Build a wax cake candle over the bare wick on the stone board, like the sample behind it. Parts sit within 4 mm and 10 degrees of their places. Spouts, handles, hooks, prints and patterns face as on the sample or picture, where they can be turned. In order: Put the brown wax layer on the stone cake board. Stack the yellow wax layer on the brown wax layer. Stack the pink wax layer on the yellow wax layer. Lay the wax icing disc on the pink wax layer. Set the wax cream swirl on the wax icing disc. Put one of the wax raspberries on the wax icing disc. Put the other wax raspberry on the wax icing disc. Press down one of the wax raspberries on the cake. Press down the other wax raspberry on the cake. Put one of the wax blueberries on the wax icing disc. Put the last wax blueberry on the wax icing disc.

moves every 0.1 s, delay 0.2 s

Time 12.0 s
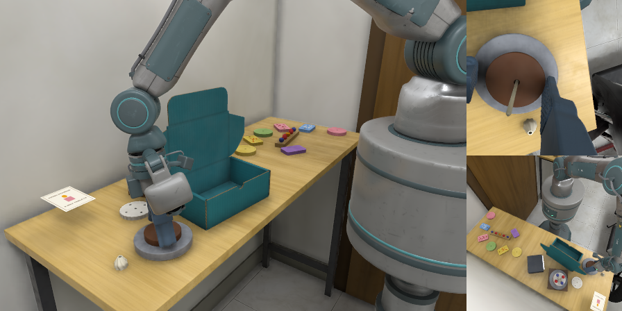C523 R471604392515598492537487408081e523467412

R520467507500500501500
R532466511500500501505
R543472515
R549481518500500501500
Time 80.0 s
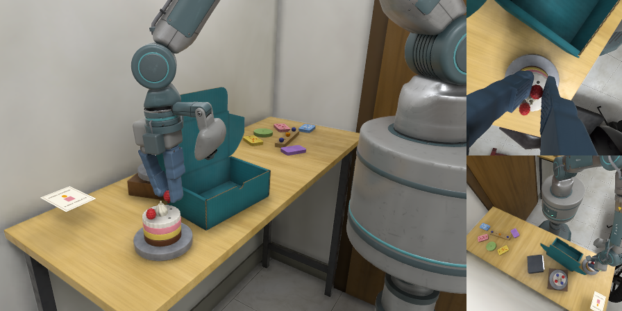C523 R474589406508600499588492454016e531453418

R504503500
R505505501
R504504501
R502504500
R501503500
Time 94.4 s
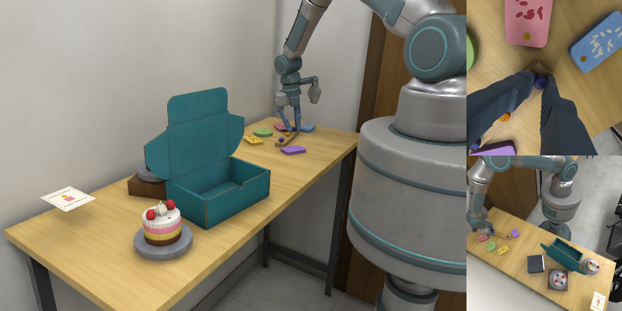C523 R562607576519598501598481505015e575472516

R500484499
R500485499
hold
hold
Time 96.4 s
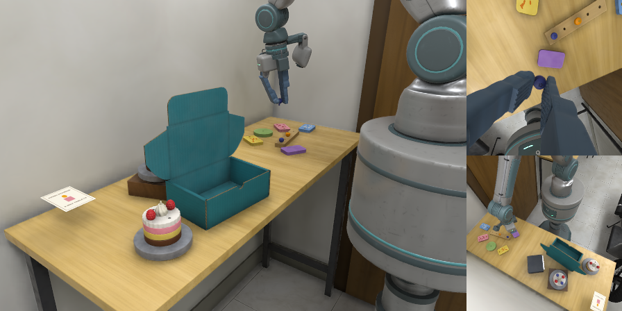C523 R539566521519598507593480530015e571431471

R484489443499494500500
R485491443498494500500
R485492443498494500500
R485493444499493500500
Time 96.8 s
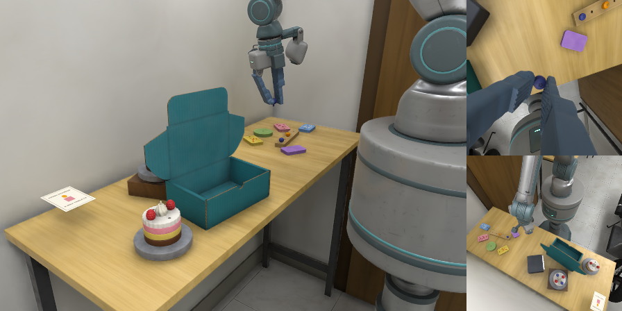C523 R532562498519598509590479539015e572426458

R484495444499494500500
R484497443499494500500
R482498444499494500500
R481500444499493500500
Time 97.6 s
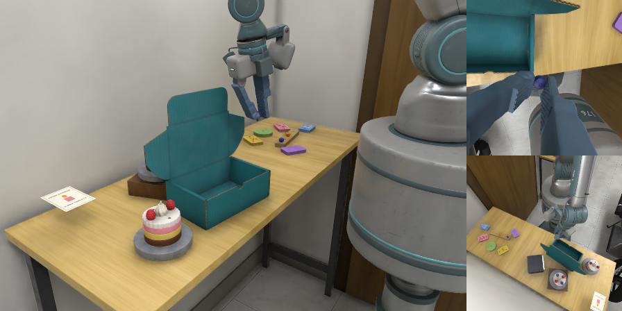C523 R517561452518598513581478555015e567425437

R473512449499493501500
R471515451499494501500
R470518453499494500500
R468522457499494500500
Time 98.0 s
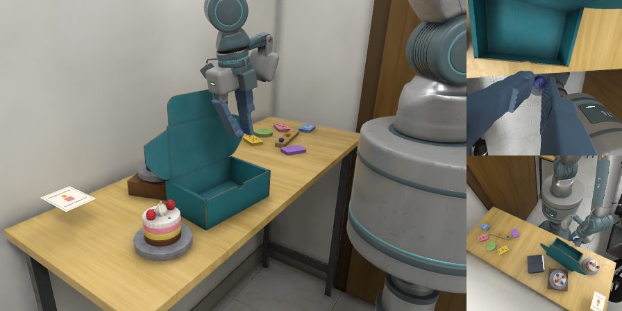C523 R506566431516598514575478563015e557430427

R466524459499494501500
R465526460499493501500
R465527461499493501500
R466527462499494501500
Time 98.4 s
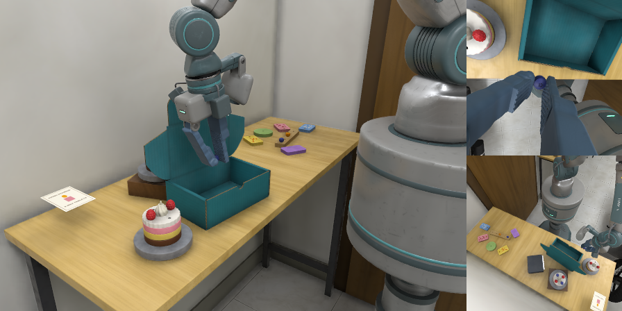C523 R492576414516598515569478569015e544441418

R468526464500494501500
R474522470500495501500
R481517478499496501500
R490509489
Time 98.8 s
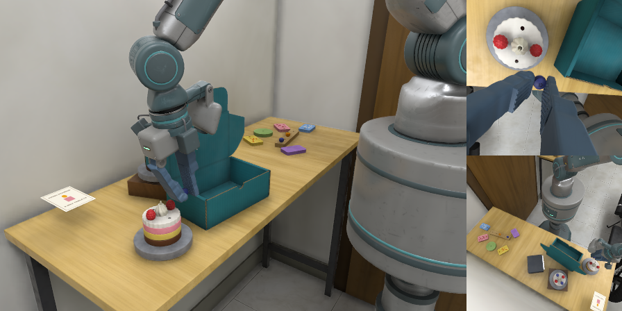C523 R479587399515597517562477575015e533454408

hold
R501500500
hold
hold
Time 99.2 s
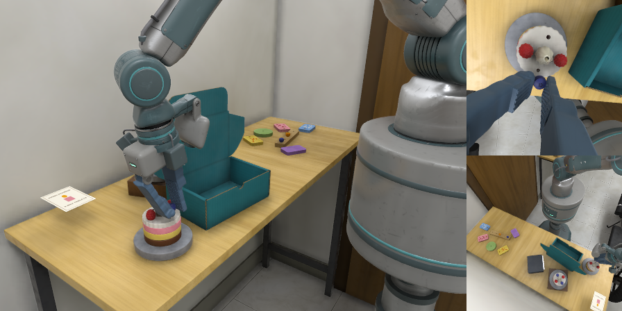C523 R476589396513598516561479576015e531457407

hold
R502498500
R502498501
hold
hold
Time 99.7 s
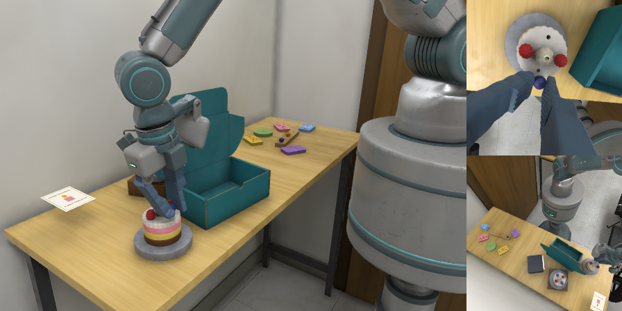C523 R476589396514598516561479576015e531457407

hold
R501499500
R499500502
R497501503
R498502503
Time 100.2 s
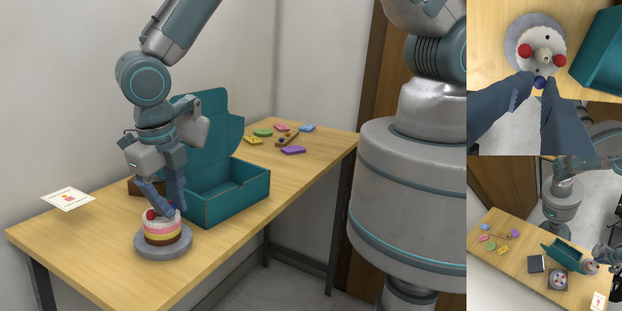C523 R476590397514598516561479576015e531457407

R500502501
R501502500
R501503500
R501503500
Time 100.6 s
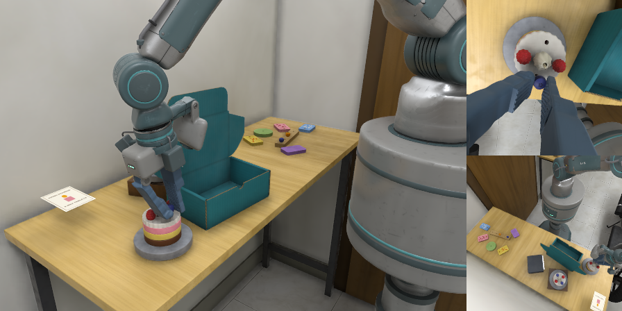C523 R475591398514598516561479576015e530458407

R501504500
R501503500
R501504500
R501505500
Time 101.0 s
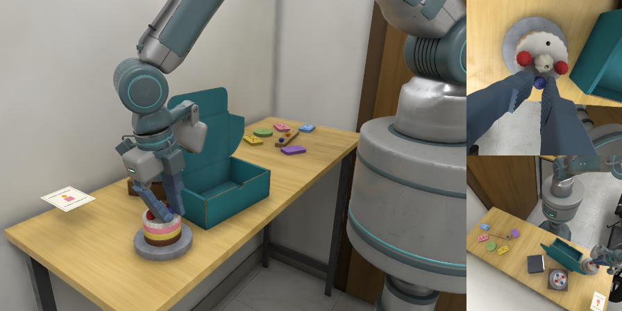C523 R475593398513598516561479576015e529459407

R502506500
R502506500
R502506500
hold
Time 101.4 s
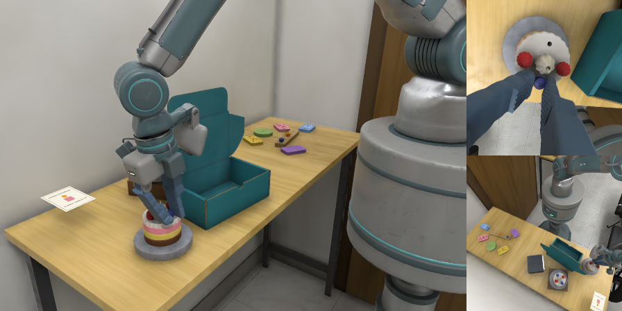C523 R475594398513598516561479576015e529460407

hold
R502503500
R502500500500500500510
R502499500500500500504
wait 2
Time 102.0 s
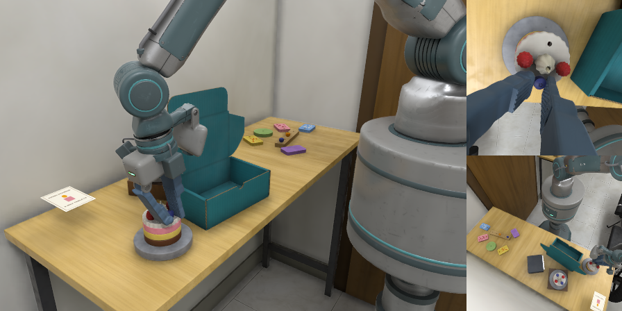C523 R475594398513598516561479576021e529460407

R501498500
R501495501
R502491501
R502486501
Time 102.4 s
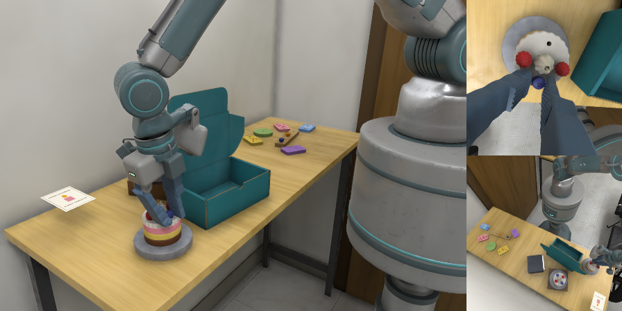C523 R475593398513598516561479576019e529460407

R503482501
R508480507500501500500
R514477515500502500500
R523474525500503500500
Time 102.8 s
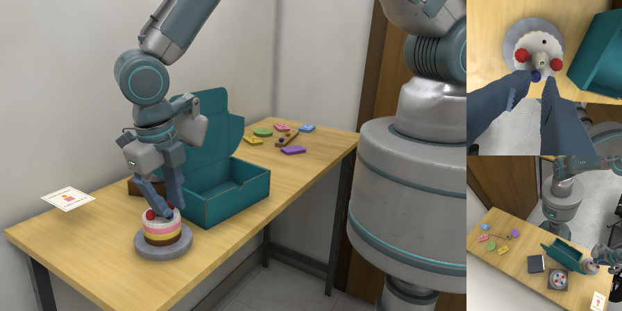C523 R476587399513598516562479576019e532455408

R530471533500505500505
R534470537500506499500
R534470538500506499500
R534471539500506500500
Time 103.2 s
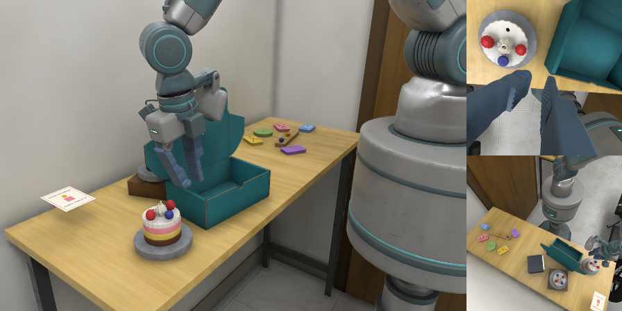C523 R487576411514598515567480572024e542443417

R534471539501506500500
R535473540501506499500
R534475541501505499500
R534478543500505499500
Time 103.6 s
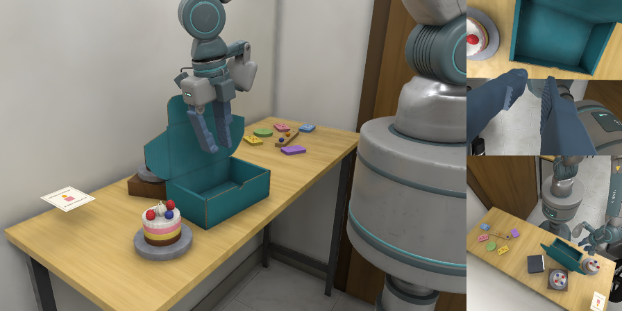C523 R501565428515598513572480566024e555431426

R533481544500506500500
R533485546501506500500
R532488548501506499500
R530492550501506499500
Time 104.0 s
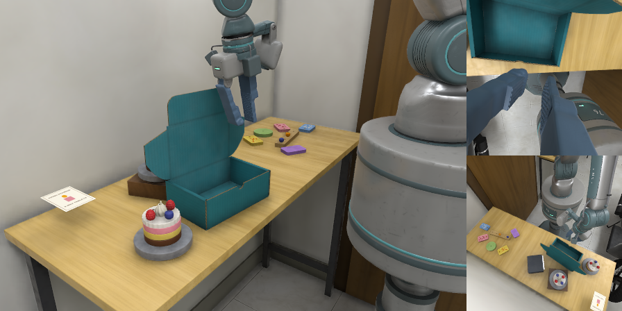C523 R514557446515598511578481560024e569424435

R528497551501506499500
R527502552501505500500
R525505552501505500500
R523509553501506500500
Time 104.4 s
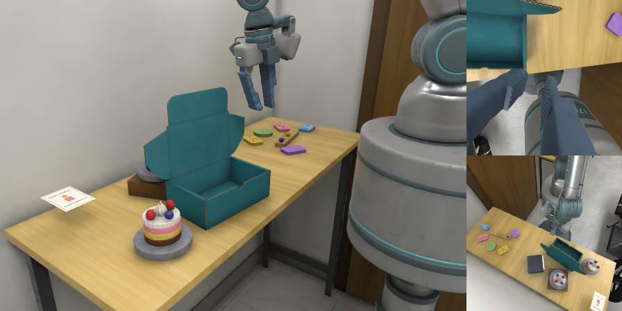C523 R525556467517598510582481553024e576422442

R522513553501506500500
R520516553501505500500
R519517552501505500500
R518519552501506499500
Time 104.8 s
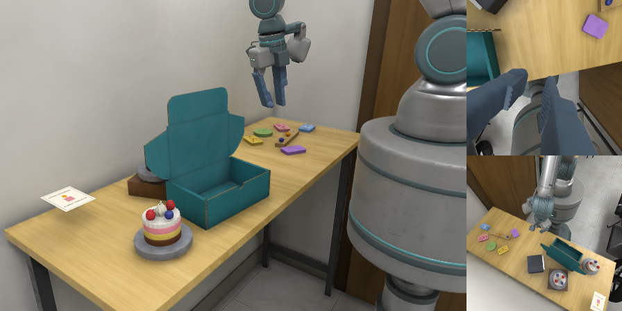C523 R534561489517598508587481546024e575423452

R516521552501506499500
R514524552502505500500
R513525551502505500500
R511527550501506500500
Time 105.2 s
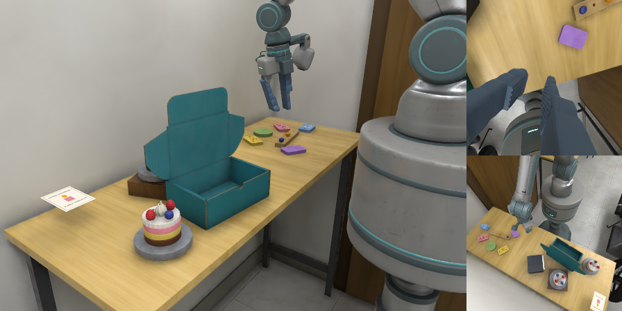C523 R541570510518598506590481539024e571430467

R509530549501506500500
R507533548501506500500
R505534547501505500500
R504536545501505501500
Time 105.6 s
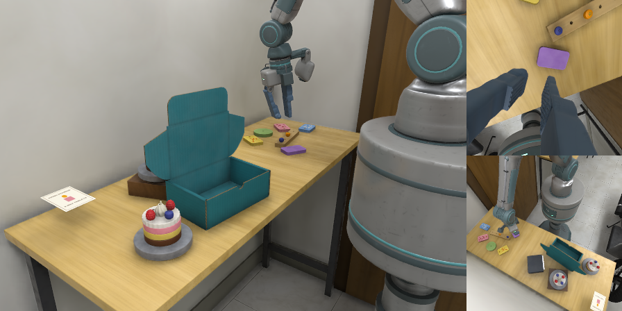C523 R545582530519598504593481531024e568441484

R504537541502505501500
R504533530502505500500
R502527519501503500500
R500515509
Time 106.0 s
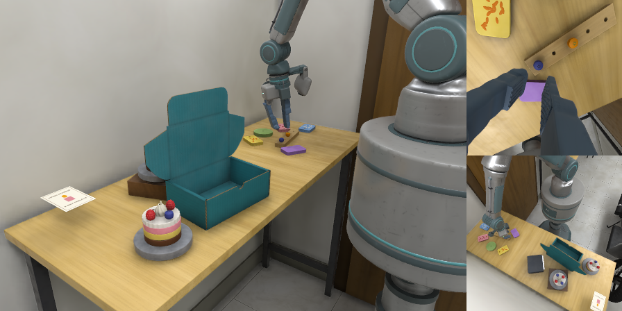C523 R547597546519598503595481524024e565454499

R500505503
hold
hold
hold
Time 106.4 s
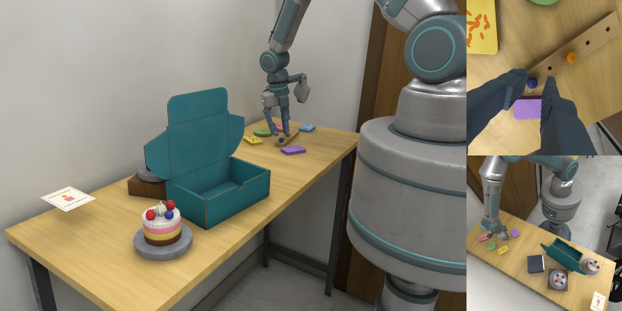C523 R547601549519598503595481523024e564458502

hold
R499499499
hold
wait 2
R500505498
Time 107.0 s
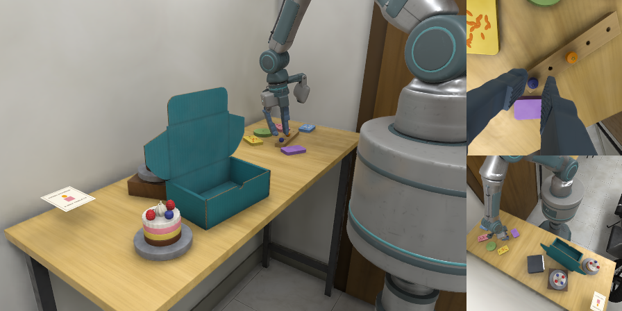C523 R547601549519598504595481523024e564458502

R500510498
R500512498
R500509499
R500506499
R499504499
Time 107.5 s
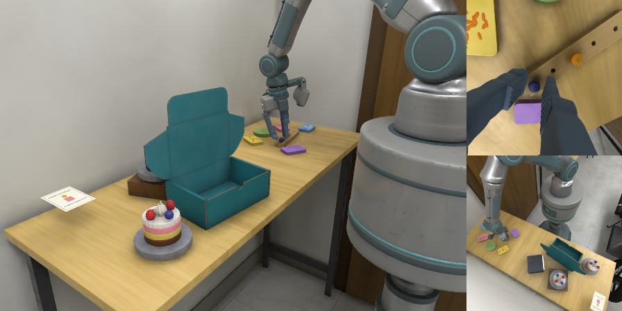C523 R547605549519598504595481523024e563461503

R499502499
hold
hold
R500498499501500500488
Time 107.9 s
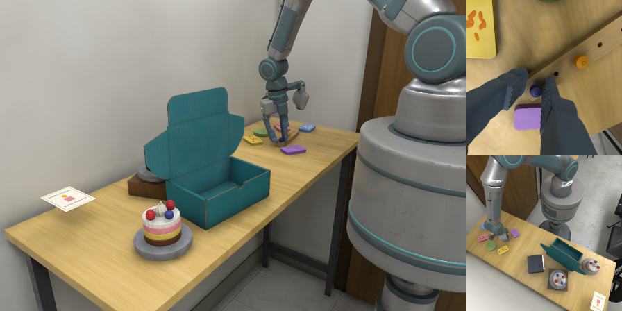C523 R546607549519598504595481523024e562462504

hold
R500499499
hold
R501499499500500500495
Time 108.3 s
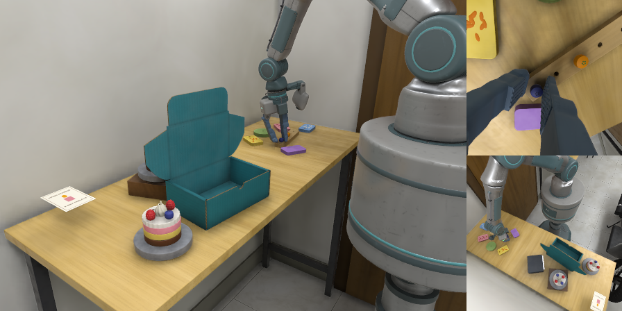C523 R546607549519598504595481523015e562462504

hold
R501497499
R500494499
R500489499
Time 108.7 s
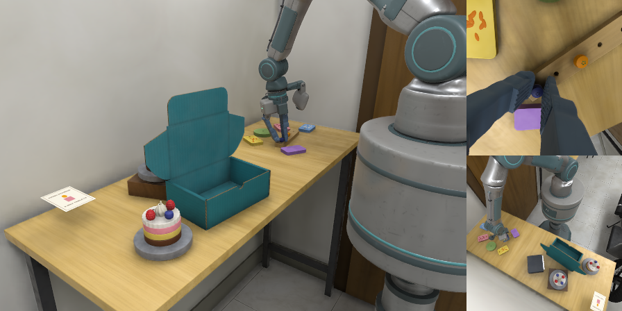C523 R546607549519598504595481523015e562462503

R500485499
R501486499
R501491499
hold
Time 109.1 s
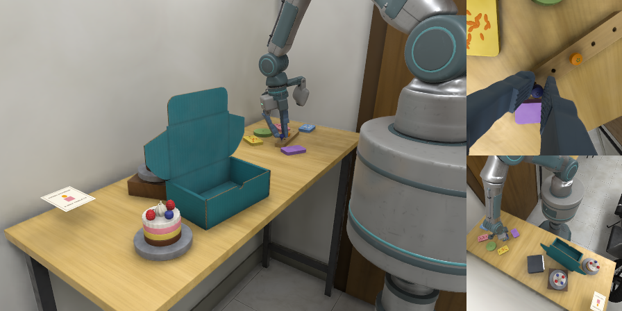C523 R546602549519598504595481523015e564459502

hold
hold
R500490491
R499479482500499500500
R498468472500497500500
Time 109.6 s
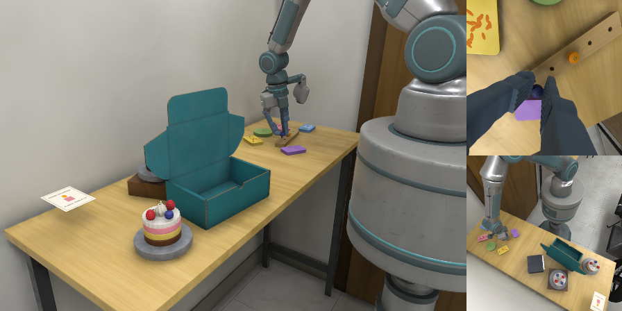C523 R546601548519598504595481523015e564457501

R498463465499496500500
R498460461499495500500
R498459460499495500500
R498460459499495500500
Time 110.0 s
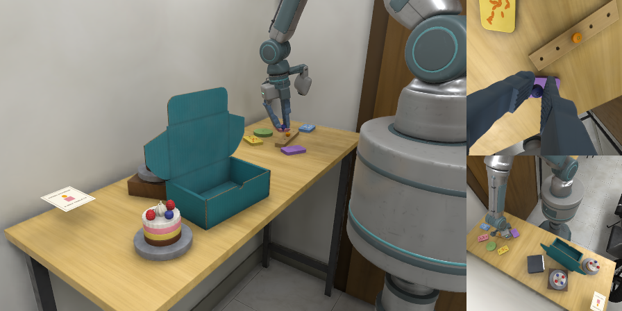C523 R545588537518598505594481527015e567444488

R497461458499495500500
R494464456499494500500
R490467455499494500500
R486471454499495500500
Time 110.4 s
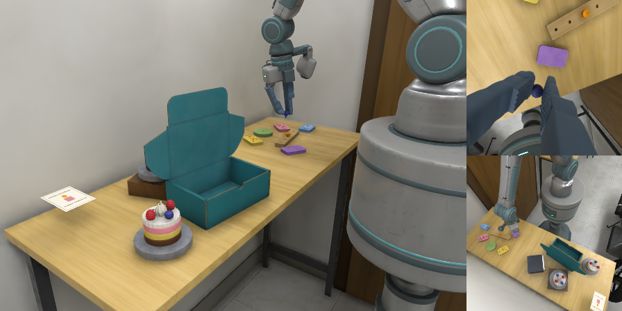C523 R544572520517598507592481534015e572431471

R482475453499495500500
R479480451499495500500
R477484451499495500500
R474487451499495501500
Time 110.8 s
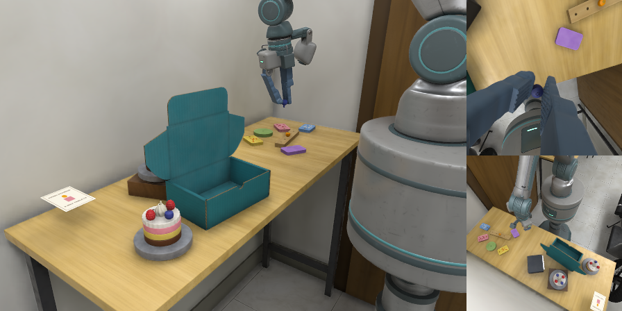C523 R538561501517598508589481541015e576424456

R472490452498495501500
R471493452498495501500
R469496453499495500500
R467498453499494500500
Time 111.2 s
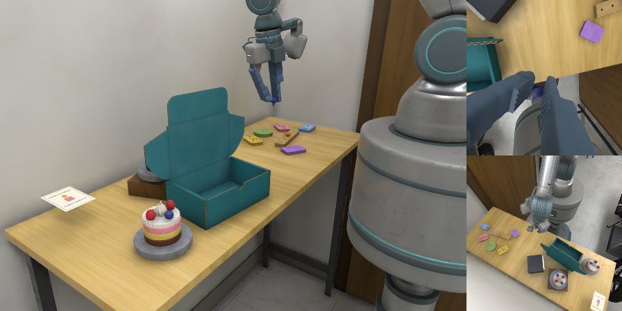C523 R527556481516598509586482548015e575423447

R467500454499494501500
R467502455499495501500
R466503455499495501500
R466504455498495501500
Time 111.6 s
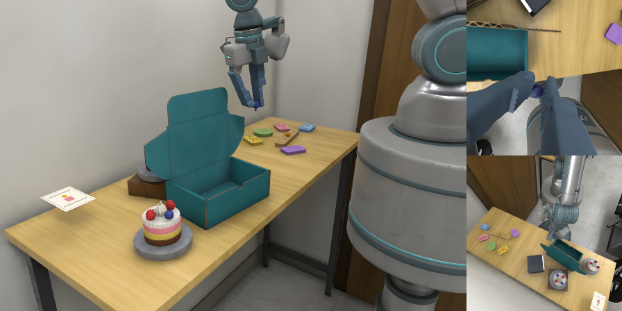C523 R513556462515598511582481555015e568425440

R466505455498495501500
R466507456499494501500
R465509456499494501500
R465512457499495501500
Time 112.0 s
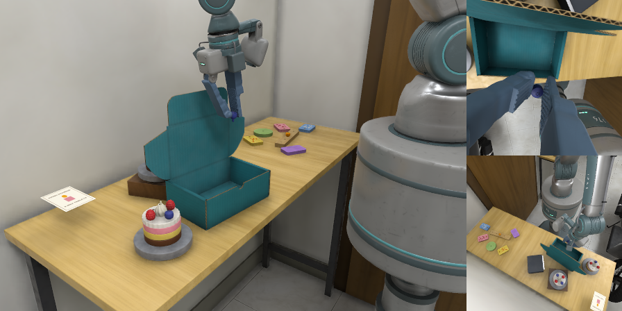C523 R499558443514598511577482561015e558429433

R465514458499495501500
R465518460499495501500
R466521462499495501500
R467528466499494501500
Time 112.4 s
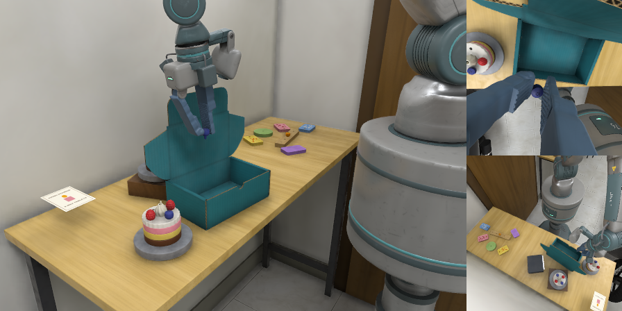C523 R484564426513598512572483567015e546438425

R468533470499494501500
R470538474499495501500
R473538478499495501500
R480534483500496501500
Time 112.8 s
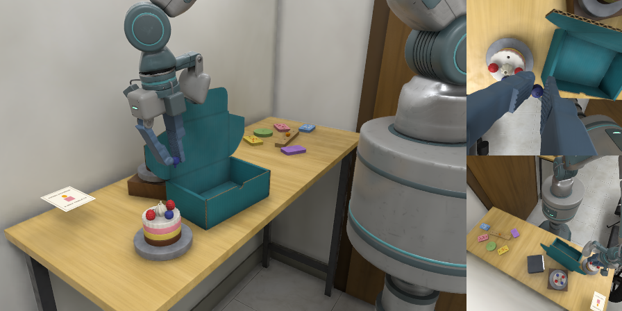C523 R471576412512599512567483573015e533452417

R487526489500497501500
R494514494
R498504498
hold
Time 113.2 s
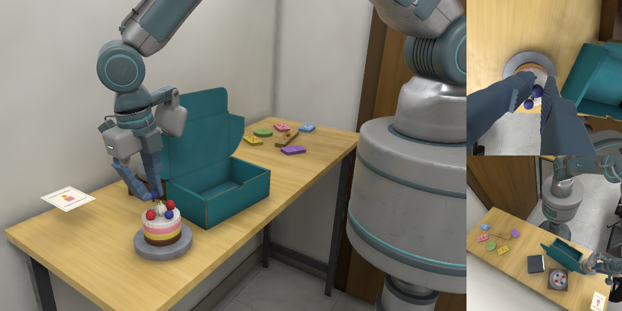C523 R463589406511599513563483576015e526462413

hold
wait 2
R502499501
R503498501
hold
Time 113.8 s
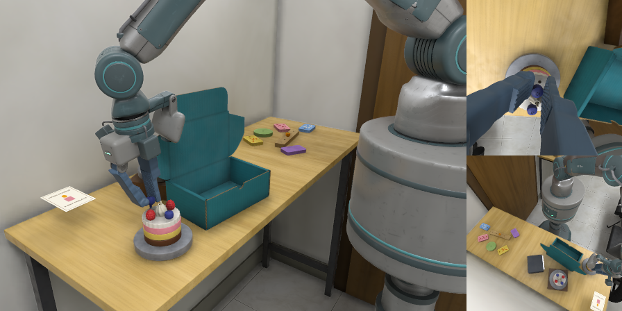C523 R462589405511599513563483576015e526462413

hold
R501499500
hold
R502500503501500499500
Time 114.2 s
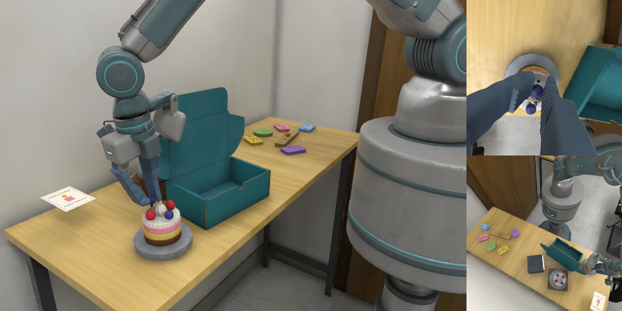C523 R463589406511599513563484576015e526462414

R502500505503500498500
R502502504503500498500
R502502502502500499500
R502503501
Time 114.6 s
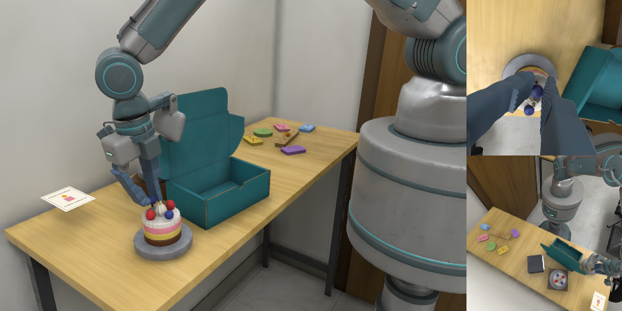C523 R463590407513598515563481576015e525463413

R502503500
R501503500
R501503500
R501503500
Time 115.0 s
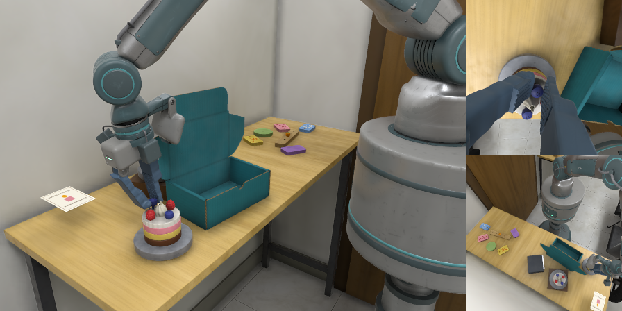C523 R463592407513598516562479575015e524465413

R502504500
R502504500
R502505500
R501505500
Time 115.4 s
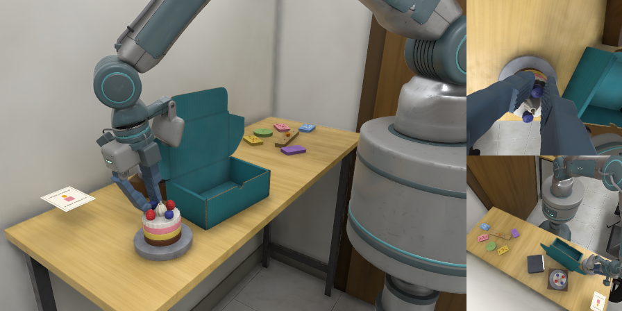C523 R463593407513598516562479575015e524465413

R502506500
hold
R502507500
hold
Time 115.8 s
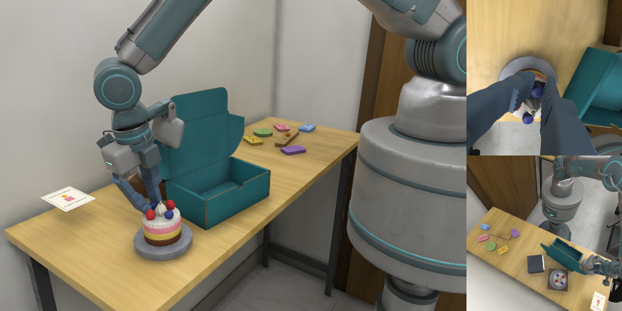C523 R463594407513598516562479575015e523466413

hold
R502503500
R502500500501500500510
R502500500500500500504
R502500500500500500500
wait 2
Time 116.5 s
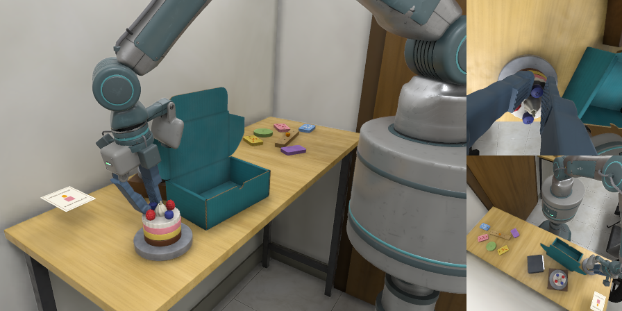C523 R463594407514598516562479575023e523466413

R501498500
hold
R502495501
R502491501
R502485501
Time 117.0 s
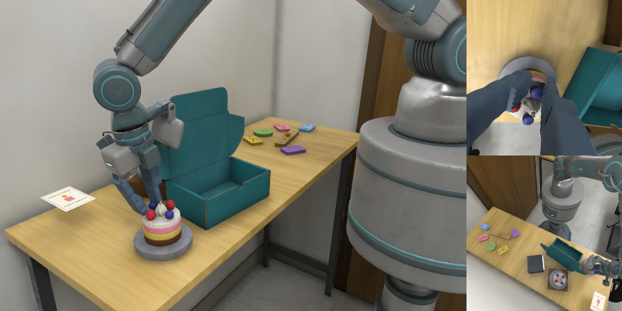C523 R463594407514598516562479575019e523466413

R502482500
R502478500
R503474500
R510472500
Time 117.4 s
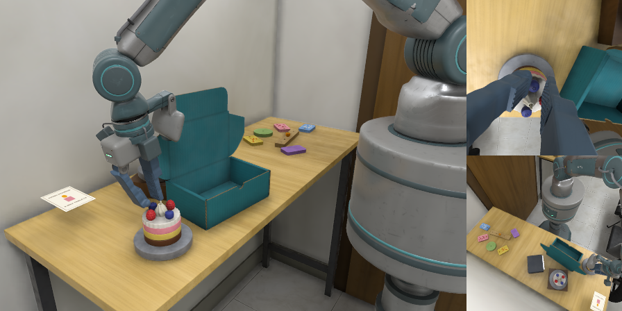C523 R463588408514598516562479575019e526462414

R518474501500500500540
R530478502500500500540
R539483503500500500540
R538487502500500500540
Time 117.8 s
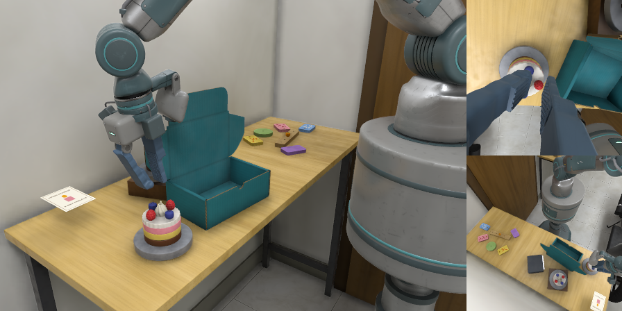C523 R468578408513598516562479575019e533452415

R528490501500500500540
R515494500500500499540
R506497500500500499540
R502499500500500499531
